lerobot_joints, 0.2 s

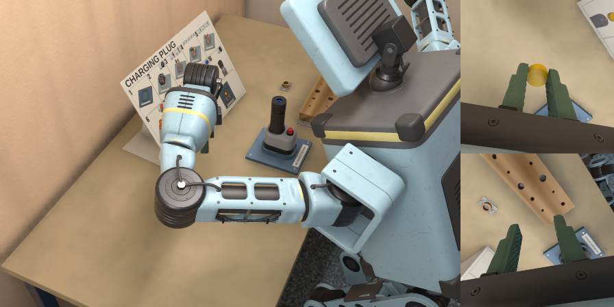R joints 142 57 -86 121 -66 104 -10, 395 -255 227, 0 -1 -100, -97 23 0, 40. L joints 129 51 -84 112 -79 100 -73, 460 235 163, 0 0 -100, 69 -72 0, 23. Torso joints 386. Base. Camera -183 931 1091, 44 -55 -71, -78 -63 0
{"right_j1.pos": 142.5, "right_j2.pos": 57.2, "right_j3.pos": -86.2, "right_j4.pos": 120.9, "right_j5.pos": -66.0, "right_j6.pos": 103.8, "right_j7.pos": -9.6, "right_grip.pos": 36, "left_j1.pos": 128.6, "left_j2.pos": 50.5, "left_j3.pos": -84.1, "left_j4.pos": 112.4, "left_j5.pos": -78.8, "left_j6.pos": 100.3, "left_j7.pos": -73.2, "left_grip.pos": 21, "t1.pos": 386.2, "forward.pos": 0.0, "left.pos": 0.0, "turn_left.pos": 0.0}

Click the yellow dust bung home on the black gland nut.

{"right_j1.pos": 142.5, "right_j2.pos": 57.3, "right_j3.pos": -86.2, "right_j4.pos": 121.0, "right_j5.pos": -66.0, "right_j6.pos": 103.8, "right_j7.pos": -9.6, "right_grip.pos": 36, "left_j1.pos": 130.1, "left_j2.pos": 43.5, "left_j3.pos": -82.3, "left_j4.pos": 113.1, "left_j5.pos": -75.8, "left_j6.pos": 101.0, "left_j7.pos": -64.9, "left_grip.pos": 0, "t1.pos": 386.2, "forward.pos": 0.0, "left.pos": 0.0, "turn_left.pos": 0.0}
